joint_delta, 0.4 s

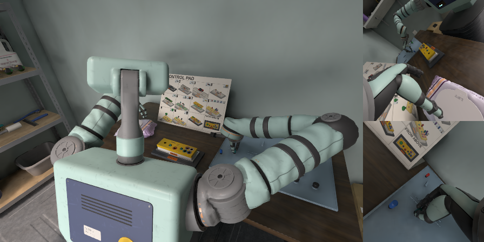R joints 116 81 -99 131 -150 82 -107, 546 -214 781, 0 0 -100, 99 -17 0, 5, tips 12 27 104, 18 44 106, 3 45 105. L joints 141 19 132 77 23 137 -22, 583 306 879, 0 0 -100, 13 99 0, 81, tips 13 10 103, 18 -89 104, 3 -90 105. Torso joints 78. Base. Camera -127 -263 1342, 78 34 -52, 35 -93 -9

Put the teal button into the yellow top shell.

R502501501501502501499503t501497500i500503500m500502500 B500500500
